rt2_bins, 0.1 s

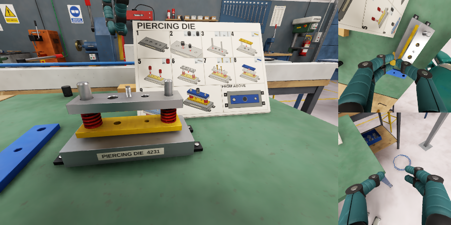R 571 -247 974, 67 27 -69, 37 -93 -1, 44, tips 0 -31 146, 12 30 147, -12 30 147. L 330 375 1084, -4 3 -100, -26 -96 -2, 2, tips 0 10 145, 12 -9 146, -12 -9 146. Base. Head 46 26. Camera 172 66 1051, 63 65 -44, 72 -70 0

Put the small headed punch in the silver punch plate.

0 128 128 128 128 128 128 165 128 128 128 128 128 128 128 128 128 125 110 120 128 126 123 255 128 128 128 128 128 128 128 128 128 128 128 128 128 128
